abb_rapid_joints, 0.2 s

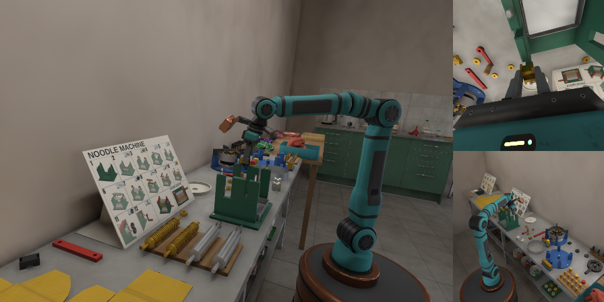R joints -29 -5 101 -7 73 34, 590 259 198, 21 -1 -98, 6 100 0, 25. Base. Camera 363 1311 455, 28 -94 -21, -95 -30 8
MoveAbsJ [-28.5,-4.8,101.4,-6.9,72.9,33.7], vmax, fine, tool0;
g_MoveTo 25.1;
Set_base [0.0,0.0,0.0];

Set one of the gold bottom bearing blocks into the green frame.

MoveAbsJ [-28.4,-4.7,102.7,-6.9,71.5,33.7], vmax, fine, tool0;
g_MoveTo 0.3;
Set_base [0.1,0.0,0.0];
